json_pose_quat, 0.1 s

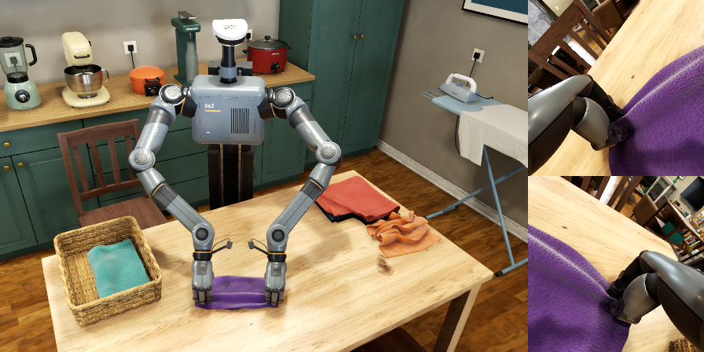R 645 -43 776, 1 -1 -100, 100 0 1, 6, tips 16 29 124, 24 51 125, 6 52 125, -13 48 121. L 643 173 775, 2 0 -100, -100 1 -2, 9, tips 17 -24 124, 24 -49 125, 6 -50 125, -13 -48 121. Base. Camera 1690 103 1915, -85 3 -53, 1 100 3
{"right": {"position": [0.645, -0.043, 0.776], "rotation": [0.006, 0.708, 0.707, 0.002], "gripper": 0.006, "thumb": [0.016, 0.029, 0.124], "index": [0.024, 0.051, 0.125], "middle": [0.006, 0.052, 0.125], "ring": [-0.013, 0.048, 0.121]}, "left": {"position": [0.643, 0.173, 0.775], "rotation": [0.005, -0.705, 0.709, -0.006], "gripper": 0.009, "thumb": [0.017, -0.024, 0.124], "index": [0.024, -0.049, 0.125], "middle": [0.006, -0.050, 0.125], "ring": [-0.013, -0.048, 0.121]}, "base": [0.000, 0.000, 0.000]}

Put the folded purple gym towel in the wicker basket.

{"right": {"position": [0.644, -0.044, 0.772], "rotation": [0.005, 0.708, 0.706, -0.001], "gripper": 0.000, "thumb": [0.021, 0.066, 0.109], "index": [0.022, 0.028, 0.114], "middle": [0.006, 0.038, 0.118], "ring": [-0.012, 0.047, 0.121]}, "left": {"position": [0.643, 0.174, 0.771], "rotation": [0.004, -0.705, 0.709, -0.005], "gripper": 0.000, "thumb": [0.021, -0.064, 0.109], "index": [0.022, -0.029, 0.114], "middle": [0.006, -0.037, 0.119]}}
